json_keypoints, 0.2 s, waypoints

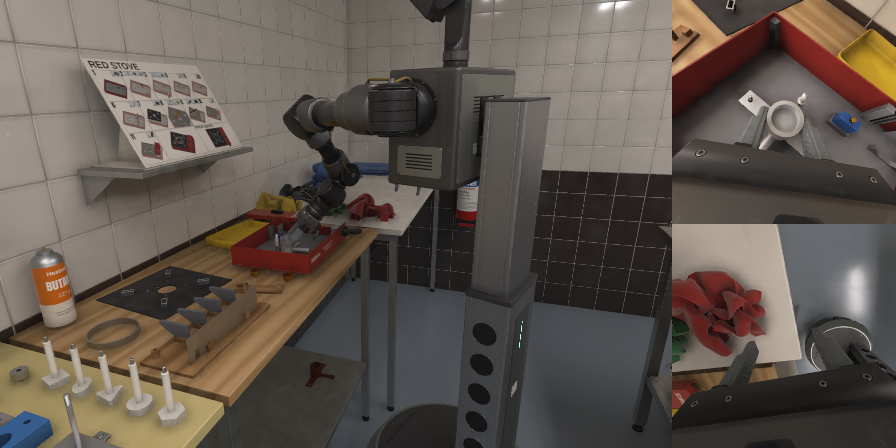R 403 -382 133, 16 -6 -98, -93 -34 -13, 76. L 513 177 57, 46 55 -70, 76 -64 0, 43. Camera -444 1059 513, 62 -73 -30, -77 -64 -2
{"right": {"points": [383.7, -373.9, 250.8, 447.8, -365.4, 138.8, 358.4, -397.9, 126.3]}, "left": {"points": [458.9, 111.6, 141.6, 537.8, 156.7, 57.0, 489.2, 197.6, 57.3]}}

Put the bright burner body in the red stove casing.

{"right": {"points": [384.9, -374.8, 251.1, 447.9, -365.3, 138.7, 358.4, -397.4, 126.7]}, "left": {"points": [459.0, 111.1, 141.5, 541.0, 154.3, 57.4, 486.1, 200.0, 57.6]}}
